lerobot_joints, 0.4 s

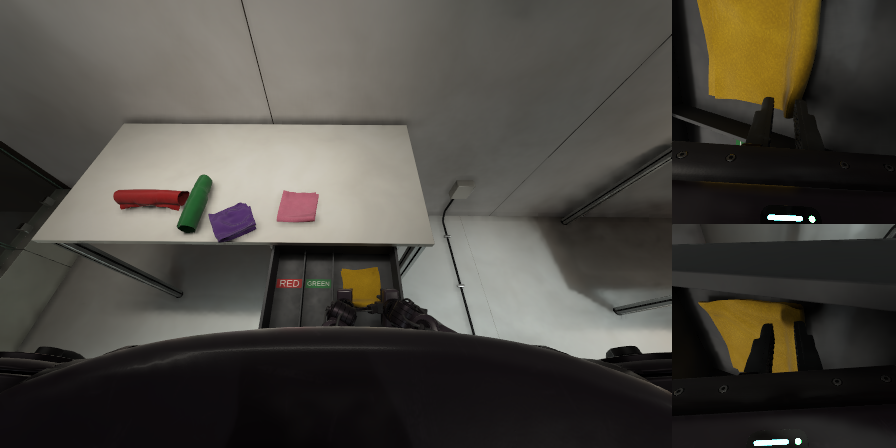R joints -8 38 -53 89 4 -35 -32, 324 -160 787, 41 13 -90, -91 0 -41, 20. L joints -10 1 -50 72 26 -39 -65, 324 -42 787, 40 -12 -91, -91 0 -41, 20. Torso joints 944. Base. Head 0 58. Camera 121 -2 1641, 53 0 -85, 0 -100 0
{"right_j1.pos": -8.0, "right_j2.pos": 37.7, "right_j3.pos": -53.3, "right_j4.pos": 89.3, "right_j5.pos": 4.2, "right_j6.pos": -35.3, "right_j7.pos": -31.5, "right_grip.pos": 18, "left_j1.pos": -10.3, "left_j2.pos": 0.8, "left_j3.pos": -50.0, "left_j4.pos": 72.2, "left_j5.pos": 26.3, "left_j6.pos": -39.3, "left_j7.pos": -64.8, "left_grip.pos": 18, "t1.pos": 944.3, "forward.pos": 0.0, "left.pos": 0.0, "turn_left.pos": 0.0, "pan.pos": 0.0, "tilt.pos": 58.1}

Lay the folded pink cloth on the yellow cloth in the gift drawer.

{"right_j1.pos": -9.6, "right_j2.pos": 41.7, "right_j3.pos": -51.4, "right_j4.pos": 98.1, "right_j5.pos": 2.5, "right_j6.pos": -40.2, "right_j7.pos": -30.0, "right_grip.pos": 18, "left_j1.pos": -11.7, "left_j2.pos": 3.2, "left_j3.pos": -51.7, "left_j4.pos": 81.1, "left_j5.pos": 29.7, "left_j6.pos": -45.2, "left_j7.pos": -67.6, "left_grip.pos": 18, "t1.pos": 944.4, "forward.pos": -0.2, "left.pos": 0.1, "turn_left.pos": 0.0, "pan.pos": 0.0, "tilt.pos": 58.0}
